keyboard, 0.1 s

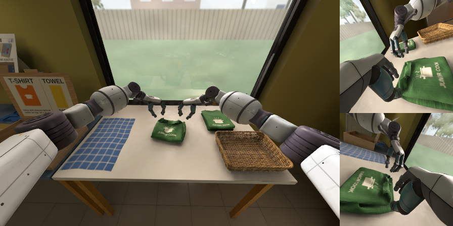R 106 490 670, -26 96 -4, -83 -21 51, 35, tips 22 30 153, 30 86 154, 6 86 154. L -83 491 692, 22 97 -9, -91 17 -37, 36, tips 21 -30 153, 30 -86 154, 6 -86 155. Base. Head 0 35. Camera 581, 0 57 82, 100 0 0

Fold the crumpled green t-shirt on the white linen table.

R> a2 s1 i1 x1 thumb 0 1 0 L> d2 f1 s1 i1 x1 thumb 0 -2 0 index 0 1 0
